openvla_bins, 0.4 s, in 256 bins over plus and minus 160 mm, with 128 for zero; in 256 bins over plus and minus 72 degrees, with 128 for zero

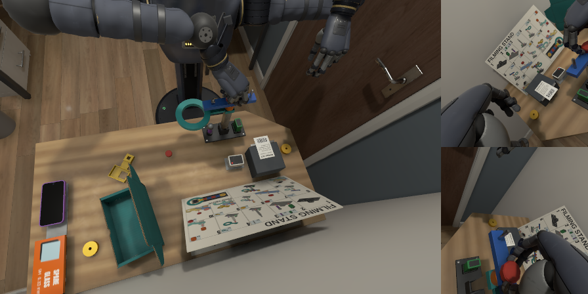R 36 -157 643, -11 36 93, 87 48 -9, 28, tips 14 24 124, 24 66 125, 7 66 125, -10 42 57, -22 42 52. L 281 -254 625, -12 36 92, 10 -92 38, 43, tips 14 -18 124, 24 -76 126, 6 -76 125, -10 -40 66, -22 -39 59. Base. Camera 784, 12 -36 -92

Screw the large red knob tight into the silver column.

128 128 128 120 157 203 33 128 128 128 128 128 128 127 127 128 128 129 128 128 128 128 128 128 128 128 128 128 114 128 128 128 128 128 128 128 128 128 128 128 128 128 128 128 128 128 128
